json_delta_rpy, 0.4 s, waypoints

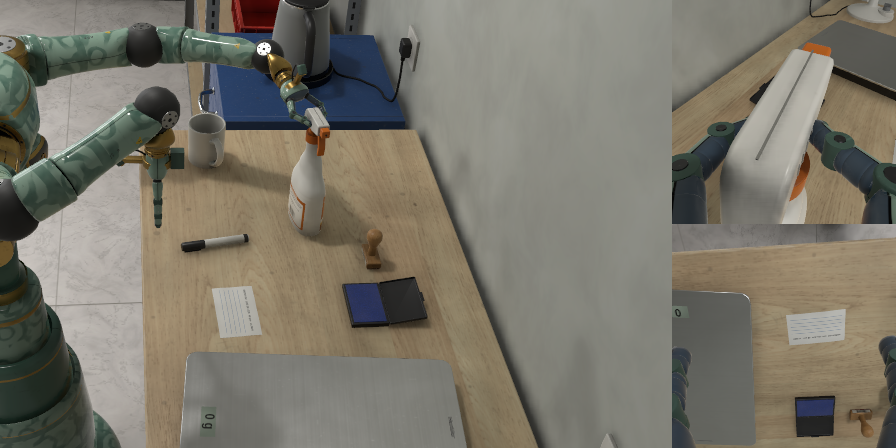R 313 -293 318, 0 0 -100, 0 100 0, 83, tips 0 -50 96, 0 49 97. L 619 22 252, 47 -83 -31, -87 -49 0, 19, tips 0 15 95, 0 -15 96. Camera 283 -1509 1314, 20 74 -64, 98 -16 11

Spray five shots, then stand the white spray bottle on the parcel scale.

{"right": {"position": {"x": -0.3, "y": 0.1, "z": 0.1}, "rotation": {"roll": 0.0, "pitch": -0.1, "yaw": 0.0}}, "left": {"position": {"x": -0.6, "y": 1.4, "z": 1.1}, "rotation": {"roll": 0.0, "pitch": 0.0, "yaw": 0.1}, "grip": 0.05, "thumb": {"thumb_x": 0.0, "thumb_y": -28.4, "thumb_z": -18.2}, "index": {"index_x": 0.0, "index_y": 39.9, "index_z": -35.0}}}
